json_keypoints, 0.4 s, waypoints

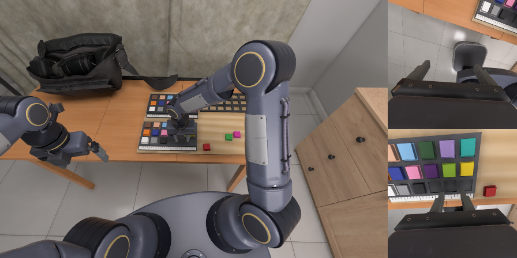R 423 -24 65, 0 0 -100, -16 -99 0, 40. L 288 278 252, 0 0 -100, 0 -100 0, 110. Base. Camera 42 -11 717, 54 -10 -83, -17 -99 0
{"right": {"points": [422.7, -24.5, 185.0, 427.6, 5.2, 65.1, 418.0, -53.9, 65.0]}, "left": {"points": [288.0, 277.9, 372.1, 287.7, 212.8, 252.1, 287.7, 342.8, 252.0]}, "base": [0.0, 0.0, 0.000]}

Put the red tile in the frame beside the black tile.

{"right": {"points": [392.4, -116.2, 179.5, 396.5, -86.3, 59.5, 388.6, -145.7, 59.4]}, "left": {"points": [288.1, 277.5, 372.2, 287.8, 212.5, 252.2, 287.8, 342.5, 252.2]}}
